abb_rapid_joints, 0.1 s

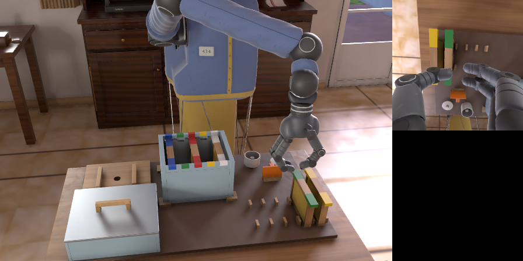R joints 120 1 -121 74 -66 29 -107, 903 116 176, 14 0 -99, 1 -100 0, 20, tips 0 -22 159, 15 21 161, -15 21 161. Torso joints 508. Base. Camera 1803 -281 893, -84 9 -53, 11 99 -1
MoveAbsJ [119.8,0.8,-120.8,74.0,-66.4,28.9,-107.3], vmax, fine, tool0;
g_MoveTo 20.2;
Set_thumb [0.0,-22.1,159.0];
Set_index [15.2,20.6,160.7];
Set_middle [-15.2,20.6,160.7];
Set_torso [508.2];
Set_base [0.0,0.0,0.0];

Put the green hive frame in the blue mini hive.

MoveAbsJ [117.7,-3.1,-122.1,67.4,-67.3,32.6,-109.7], vmax, fine, tool0;
Set_index [15.2,19.8,160.5];
Set_middle [-15.2,19.9,160.5];
